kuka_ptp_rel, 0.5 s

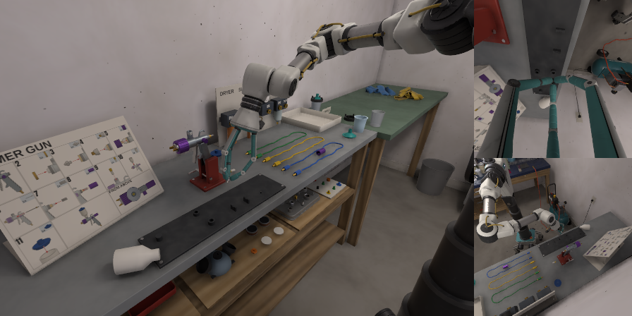R joints 33 83 -53 125 64 -54 -47, 510 -372 139, 38 18 -91, -9 98 16, 6, tips 0 -8 199, 8 4 199, -9 6 199. Torso joints 503. Base. Camera 671 247 530, -26 -85 -46, -95 30 -2

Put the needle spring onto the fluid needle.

PTP_REL {A1 8.85, A2 19.21, A3 -36.31, A4 -9.62, A5 -12.34, A6 69.88, A7 18.11}
GRIP(0.0)
SET_torso({t1 -2.2})
SET_base({forward 0.0, left 0.4, turn_left 0.04})
